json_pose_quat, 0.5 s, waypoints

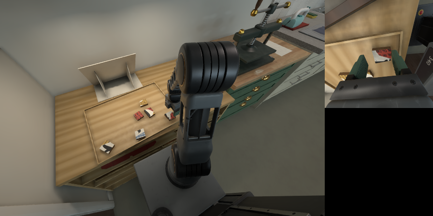R 357 -119 62, 0 -1 -100, -100 -7 0, 62. Base. Head -27 54. Camera 5 133 666, 52 -27 -81, -46 -89 0
{"arm": {"position": [0.357, -0.119, 0.062], "rotation": [0.002, 0.732, -0.681, 0.003], "gripper": 0.062}, "base": [0.000, 0.000, 0.000], "head": [-0.476, 0.943]}

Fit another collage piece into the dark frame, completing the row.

{"arm": {"position": [0.349, -0.100, 0.050], "rotation": [0.000, 0.720, -0.694, -0.001]}}
